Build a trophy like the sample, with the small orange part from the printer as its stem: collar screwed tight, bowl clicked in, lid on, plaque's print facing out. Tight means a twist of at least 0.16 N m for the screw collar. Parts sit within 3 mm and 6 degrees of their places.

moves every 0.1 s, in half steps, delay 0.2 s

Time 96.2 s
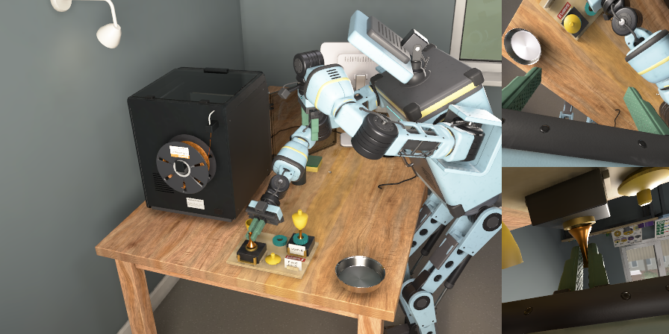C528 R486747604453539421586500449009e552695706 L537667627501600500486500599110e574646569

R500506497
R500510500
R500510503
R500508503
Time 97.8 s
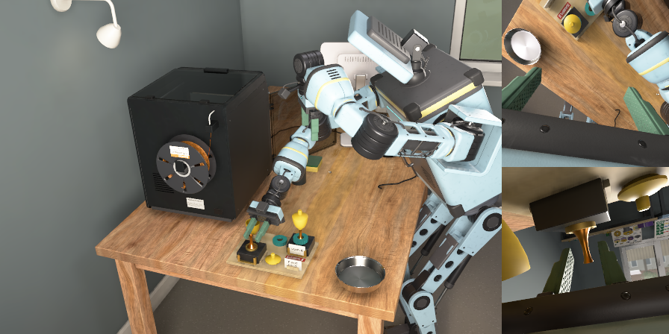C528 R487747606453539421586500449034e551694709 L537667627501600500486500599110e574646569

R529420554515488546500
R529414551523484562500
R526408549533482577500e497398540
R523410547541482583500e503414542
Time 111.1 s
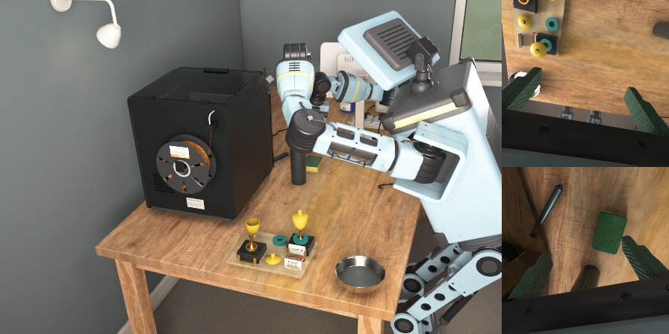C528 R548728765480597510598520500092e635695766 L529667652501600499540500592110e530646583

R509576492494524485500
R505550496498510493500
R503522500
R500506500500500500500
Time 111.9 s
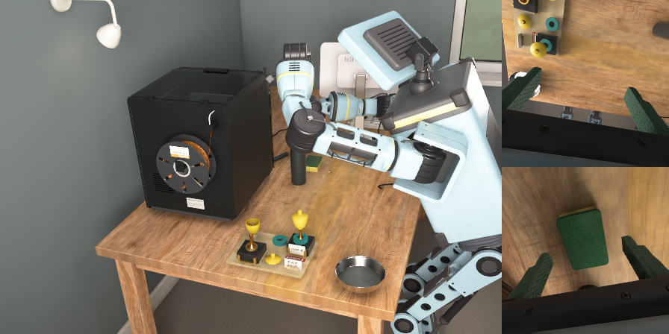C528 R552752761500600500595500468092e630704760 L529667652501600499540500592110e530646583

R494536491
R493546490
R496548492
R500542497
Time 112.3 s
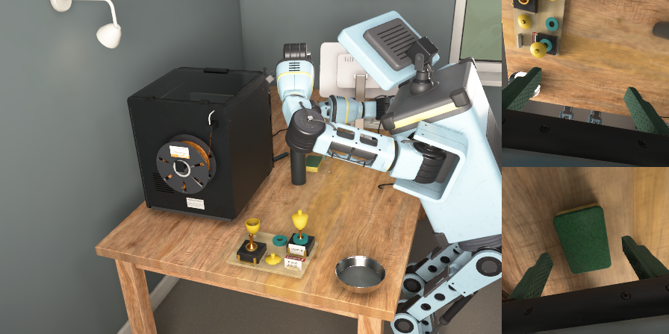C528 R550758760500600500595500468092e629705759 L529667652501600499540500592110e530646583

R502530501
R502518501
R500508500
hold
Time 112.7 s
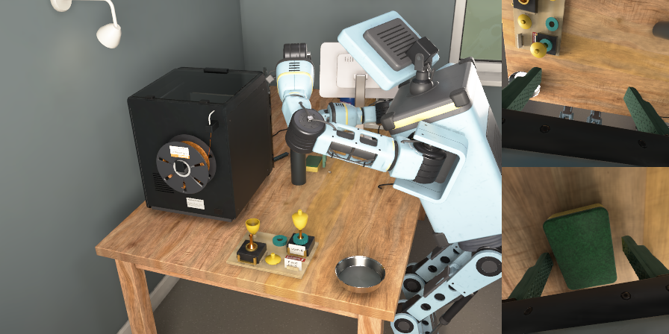C528 R550766759500600500595500468092e628709757 L529667652501600499540500592110e530646583

hold
R500500500500500500497
hold
R500500500500500500497
R500500500500500500497
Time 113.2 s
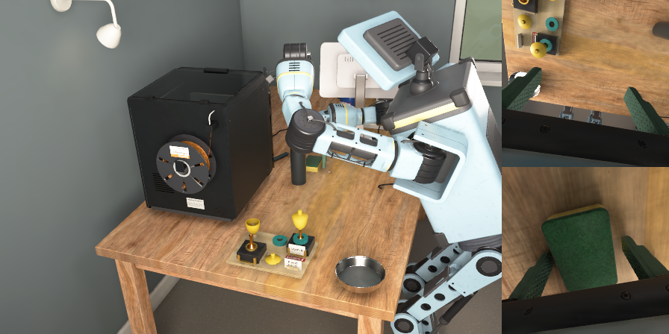C528 R550766759500600500595500468089e628709757 L529667652501600499540500592110e530646583

R500500500500500500497
R500500500500500500497
R500500500500500500497
R500500500500500500497
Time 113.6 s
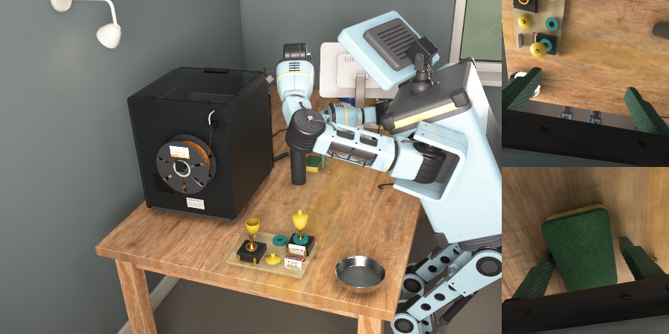C528 R550766759500600500595500468083e628709757 L529667652501600499540500592110e530646583

R500500500500500500497
R500498500500500500497
hold
R500500500500500500497
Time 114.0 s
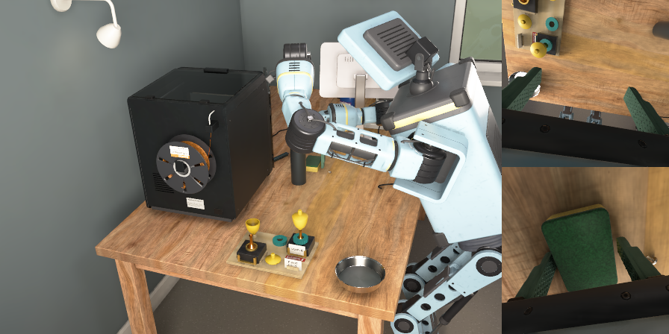C528 R550766759500600500595500468077e628709757 L529667652501600499540500592110e530646583

hold
R500500500500500500497
hold
R500500500500500500497
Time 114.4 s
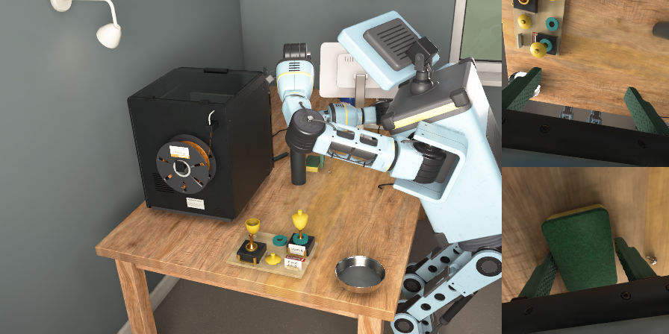C528 R550766759500600500595500468071e628709757 L529667652501600499540500592110e530646583

hold
R500500500500500500497
hold
R500500500500500500497
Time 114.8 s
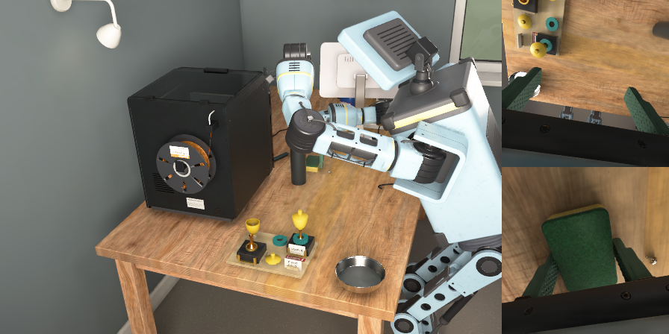C528 R550766759500600500595500468065e628709757 L529667652501600499540500592110e530646583

hold
R500500500500500500497
hold
R500500500500500500497
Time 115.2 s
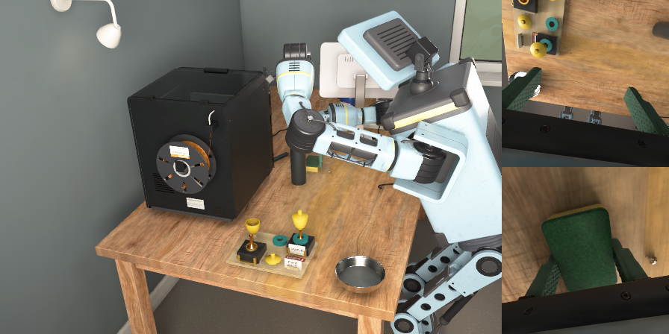C528 R550766759500600500595500468060e628709757 L529667652501600499540500592110e530646583

hold
R500500500500500500497
hold
R500500500500500500497
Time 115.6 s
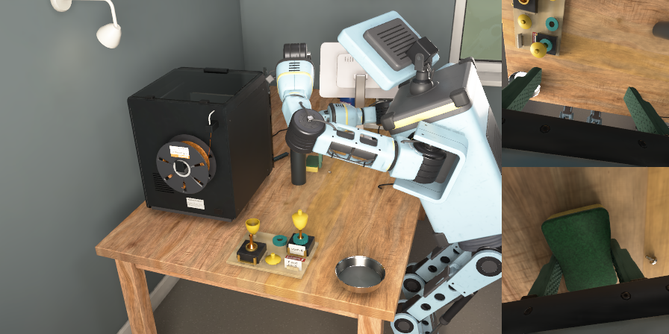C528 R550766759500600500595500468056e628709757 L529667652501600499540500592110e530646583

hold
R500500500500500500497
hold
R500500500500500500497
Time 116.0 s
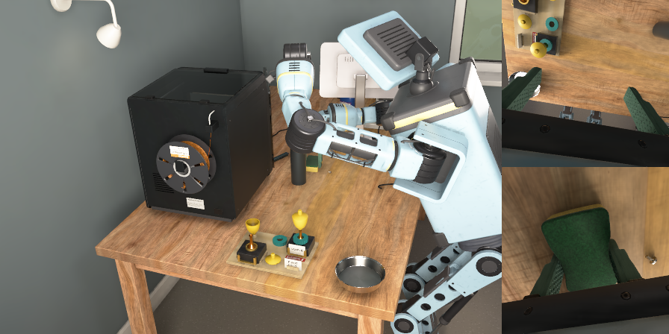C528 R550766759500600500595500468053e628709757 L529667652501600499540500592110e530646583

hold
R499500502500500500497
hold
R500500500500500500497
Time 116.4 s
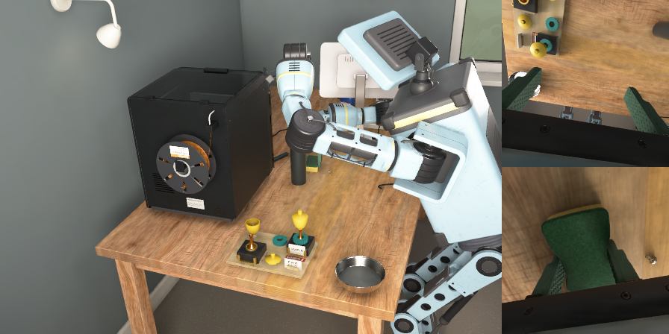C528 R550766759500600500595500468050e628709757 L529667652501600499540500592110e530646583

hold
R500502500500500500497
hold
R500500500500500500497
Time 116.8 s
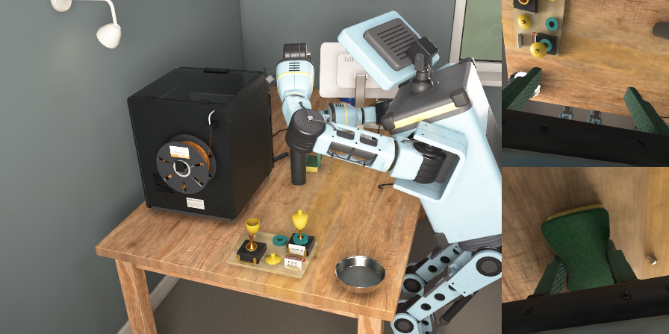C528 R550766759500600500595500468047e628709757 L529667652501600499540500592110e530646583

hold
R500500500500500500497
hold
R500500500500500500497
hold
R500500500500500500497
hold
R500500500500500500497
hold
R500502500500500500497
R500500500500500500497
R500496500500500500497
R498492503500498500497
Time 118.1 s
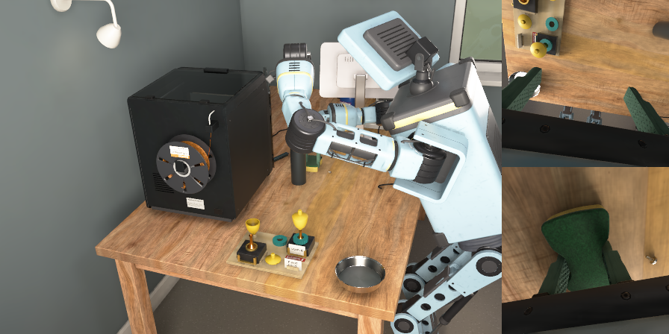C528 R550766759500600500595500468041e628709757 L529667652501600499540500592110e530646583

R494490515500492500497
R488490526500486500497
R484496538500480500497
R482502544500478500497
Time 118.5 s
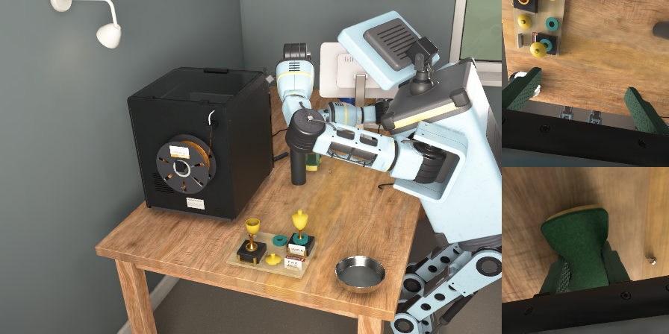C528 R550765761500600500595500470039e628708757 L529667652501600499540500592110e530646583

R485508534500482500497
R491510518502490501497
R497510508502496501497
R500506503500498500497
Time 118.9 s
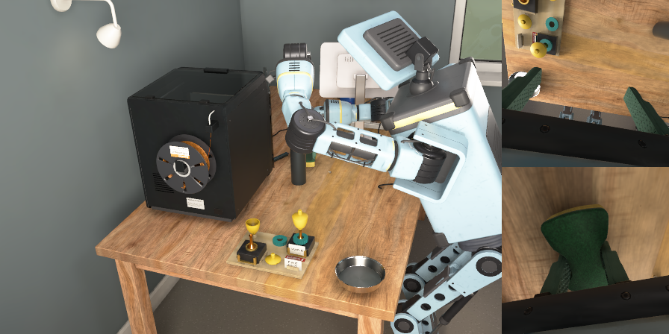C528 R546765769500600500599500485038e623706756 L529667652501600499540500592110e530646583

R500504500500500500497
R500502500500500500497
R500502500500500500497
R500502500500500500497
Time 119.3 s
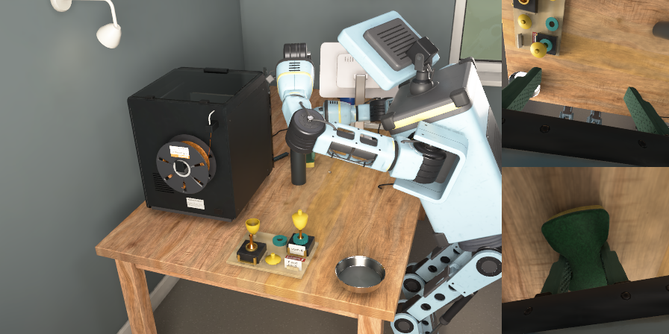C528 R546766770500600500599500487036e622706756 L529667652501600499540500592110e530646583

R500502500500500500540 L500500500500500500460
R500502500500500500540 L500500500500500500460
R500502500500500500536 L500500500500500500463
hold
hold
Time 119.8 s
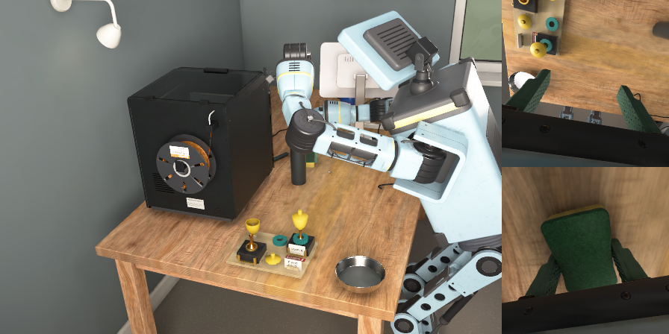C528 R546766770500600500599500487070e622706756 L529667652501600499540500592082e530646583

hold
R500498500 L498502499
R500488500 L494510491e500496483
R500476500502498501500 L488520483500494500500e502488467
R503452500502486504500 L484538475500464500500e506478452
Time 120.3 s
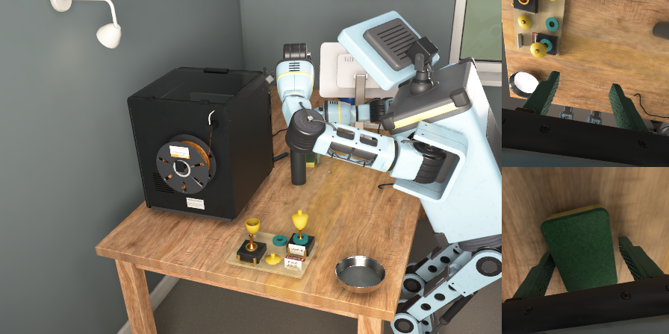C528 R546766770500600500599500487084e622706756 L528668652501600499540500592066e530646583

R505430496504470508500 L481556468500432500500e513466440
R515412494508450513500e547466540 L476572465500412500500e510478440
R527406488510436517500 L475578464502402501500e502506447
R538406483514428518500 L474586461502398501500e497524450
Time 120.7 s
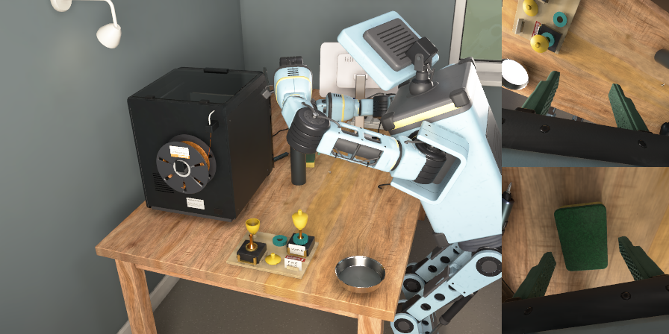C528 R547754769495600503600505503084e626703759 L524678646501600499505501600066e531641573

R547408477518426516500 L473594460500400500500e496534452
R555412473521428516500 L473598460500404500500e493544462
R558414473522428514500 L476598462500406500500e493552462
R555418473526428512500 L475598464502406501500e496546465
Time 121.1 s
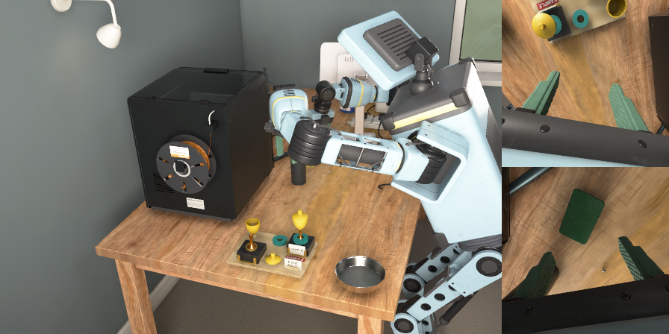C528 R556734765479597509582513555084e642694768 L519698637500600499435501576066e530645563

R551426475526432512500 L475600466502408501500e499540472
R538442483523448510500 L477602468503408500500e498540479
R523464490515466506500 L480600470500408500500
R509482494506482502500 L480602473500404500500
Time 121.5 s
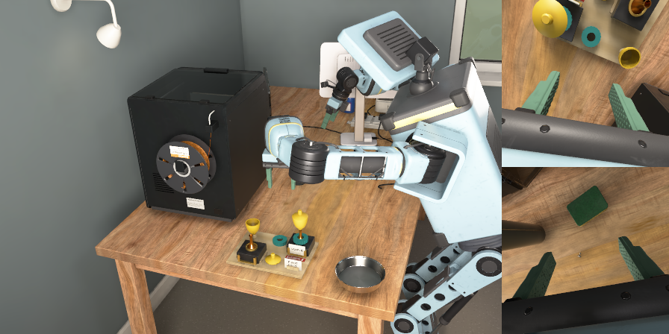C528 R568717759465593513543504590084e660685772 L513720629500600500401500514066e529655556

L482602474502400501500
R497500500500500500500 L487592480502402501500
L491580488500410500500e499532502
R500500500 L495558494500432500500e499522504
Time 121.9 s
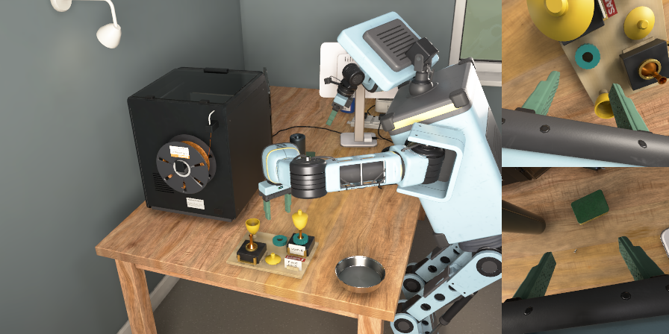C528 R570714758462591513532500595084e664682773 L509743623500600500417500444066e529665553

L497536498502458501500e499514504
L500518500502478501500
hold
hold
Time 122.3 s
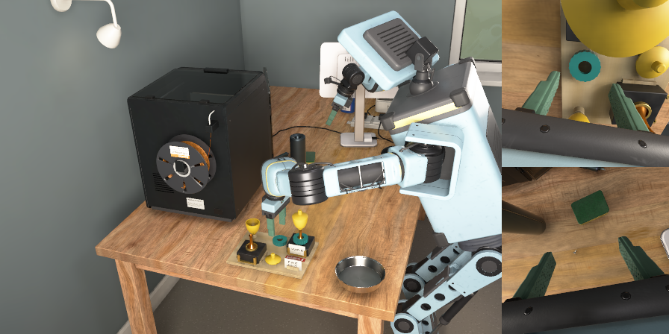C528 R570714758461591513532500595084e664682773 L508754622500600500451500413066e528671553

R511506508503510500500
R521514518507524498500
R541530533514540495500
R555542546521552496500
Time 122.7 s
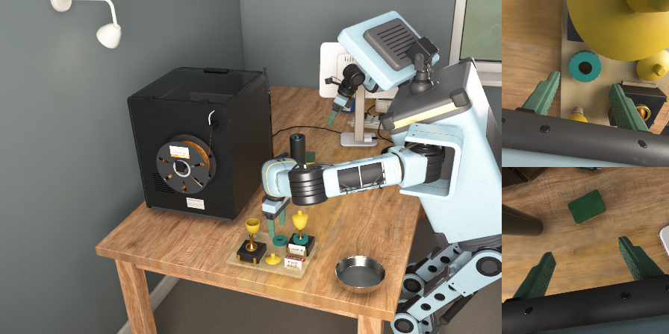C528 R572715759463591517538498593084e665682773 L508754622500600500452500412066e528671553

R565554556524558498500
R569562561526560502500
R568566563530558507500
R565566566532554511500
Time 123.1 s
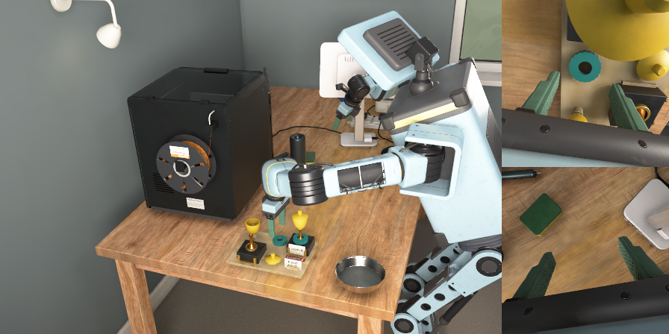C528 R584725770477587543571485569084e670682772 L508754622500600500452500413066e528671553

R561564568532550514500
R561562573537550517500
R554556575540548523500
R548548576542546527500
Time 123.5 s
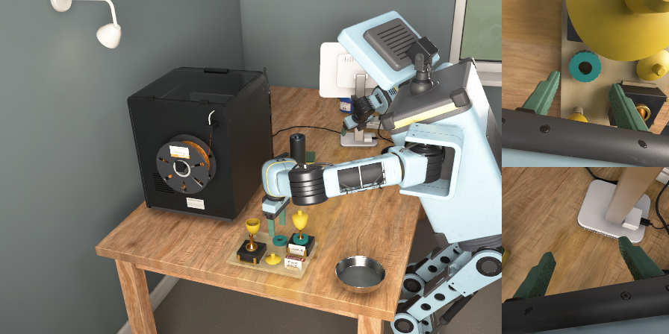C528 R599740785493572569593480530084e675684771 L508754622500600500451500413066e528671553

R537534575539538524500
R526522569533528522500
R516510562522518514500
R509504554510508507500
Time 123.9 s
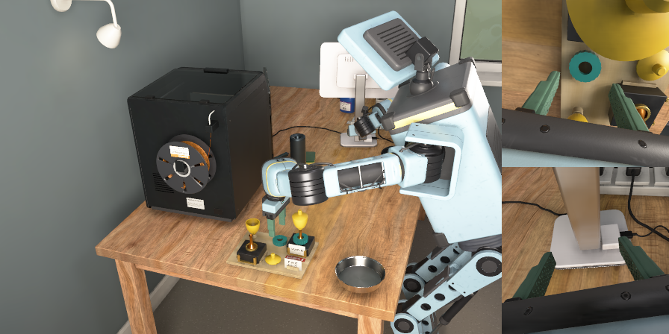C528 R608749801508548587600495494084e674691770 L508754622500600500451500413066e528671553

R504500548503502502500
R503498542
R503498532
R502500521
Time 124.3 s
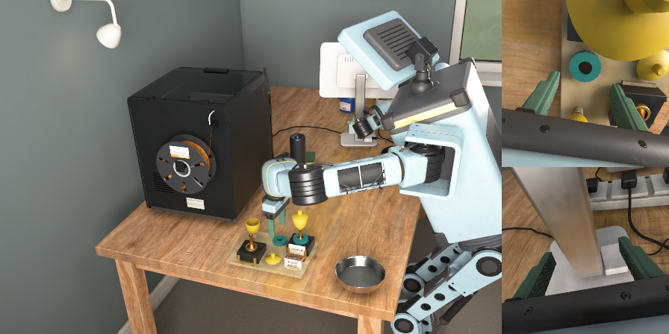C528 R611750813511542590599500488084e674692769 L508754622500600500451500413066e528671553

R500500510
hold
hold
hold
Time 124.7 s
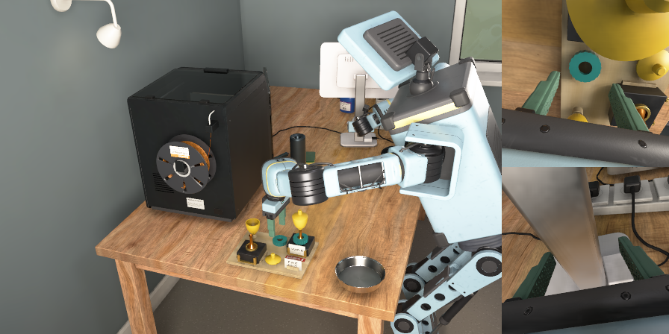C528 R611750817511542590599500488084e675692769 L508754622500600500451500413066e528671553

R501500498500500500460
R500500500500500500460
R500500500500500500460
R500500500500500500460
R501500498500500500460
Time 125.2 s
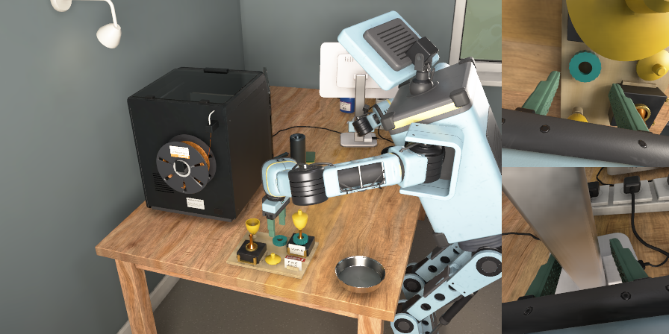C528 R611750817511542590599500488056e675691769 L508754622500600500451500413066e528671553

R503500500500500500490
R501500498500500500490
R500500497500498500490
R498500493500494500500
R495500486500488500500
R490500480500484500500
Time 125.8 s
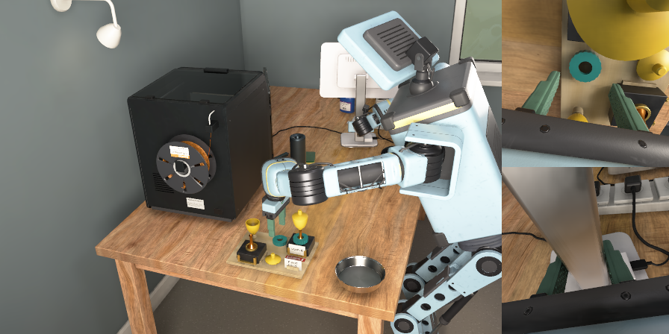C528 R611750817510542590599500489044e675692769 L508754622500600500451500413066e528671553

R487500478500482500500
R487500478500482500500
R487500478500484500500
R487500478498484499500
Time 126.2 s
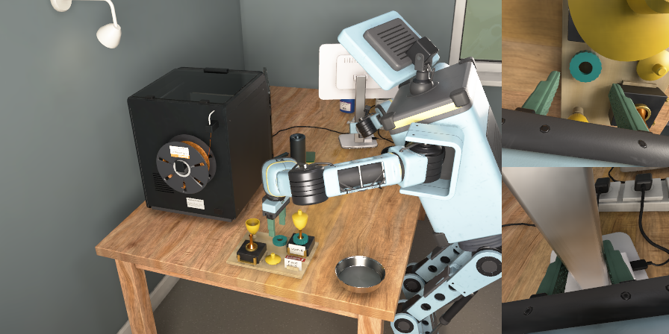C528 R609750813500542591600500500044e677690769 L508754622500600500451500413066e528671553

R488500479498484499500
R490500483498486499500
R492500487498490499500
R494500491
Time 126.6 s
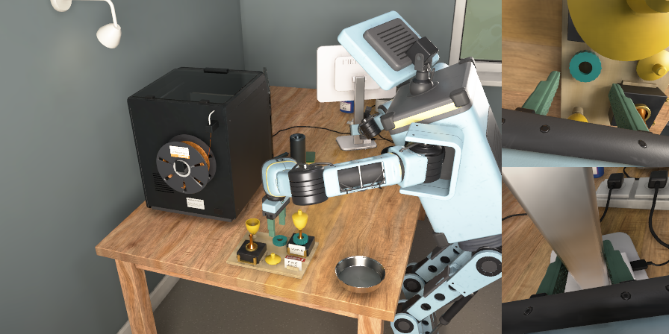C528 R607750810490542590599500511044e679688769 L508754622500600500451500413066e528671553

hold
hold
R495500494500496500532
hold
hold
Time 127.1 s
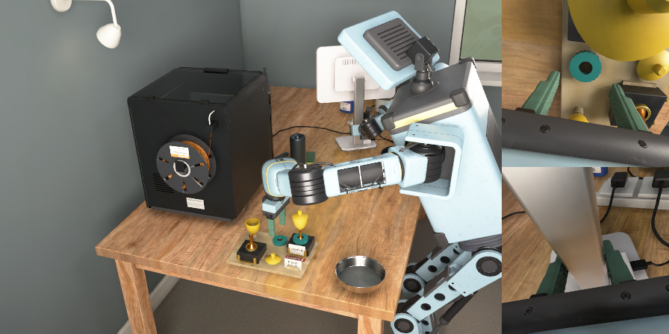C528 R607750809488542590599500513044e680687769 L508754622500600500451500413066e528671553

hold
hold
hold
R501498496
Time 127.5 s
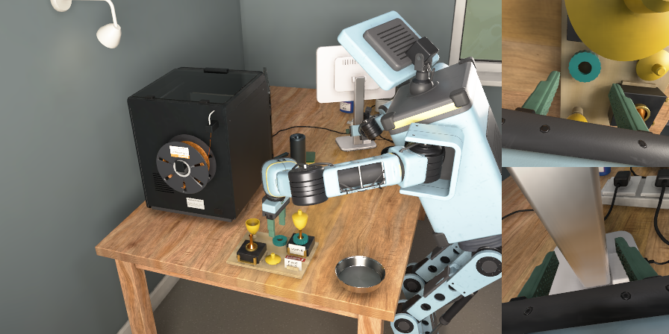C528 R606750808487542590599501514076e680687769 L508754622500600500452500413066e528671553

R502496487
R505496474
R507494458498500499500
R501490441495498496500
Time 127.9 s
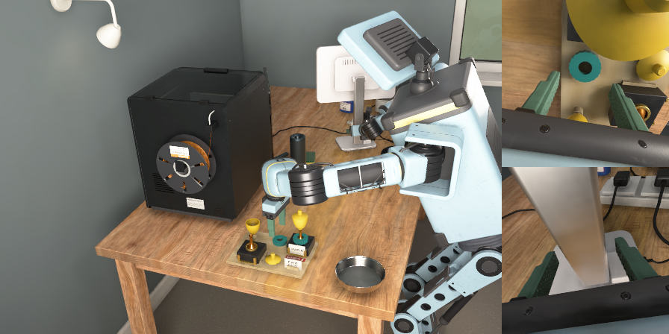C528 R606750807487542590599501514076e680687769 L508754622500600500451500413066e528671553

R494488428490496497500
R481488421482492497500
R465488417478490493500e478508503
R448488419475488494500e465514504
